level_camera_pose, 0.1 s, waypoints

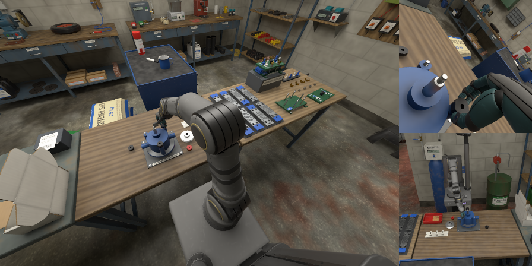R -193 527 482, 0 100 -1, -64 1 76, 23, tips 13 22 104, 20 57 105, 5 57 105. Base. Camera 660, 0 78 63, 100 0 0
R452632371500600499436501576023t500500500i500500500m500500500 B500500500

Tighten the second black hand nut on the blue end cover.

R452632371500600500458500591009t501513496i499493498m500492497 B500499500
